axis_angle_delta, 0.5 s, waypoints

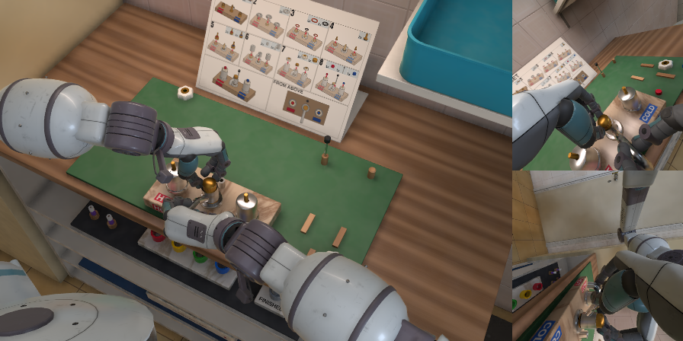R 515 262 110, 44 62 -65, -69 70 20, 5, tips 26 53 150, 30 84 157, 6 72 154. L 588 315 109, 1 0 -100, -100 5 -1, 10, tips 22 -42 152, 33 -78 153, 9 -66 149. Base. Camera 236 -276 1043, 38 46 -80, 76 -65 -1

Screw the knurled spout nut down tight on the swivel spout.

right position: -0.1 -0.8 0.1; rotation: -0.45 0.18 0.88 0.6; gripper: 0.0; thumb: -0.3 1.2 -0.5; index: -0.1 -2.7 -0.9; middle: 0.0 -0.5 -0.2
left position: 0.0 -0.3 0.1; rotation: 0.69 0.04 0.72 0.5; gripper: 0.0; thumb: 1.1 -2.6 -1.0; index: -0.2 2.2 -0.8; middle: 0.0 0.1 -0.1
base: 0.0 0.0 0.0
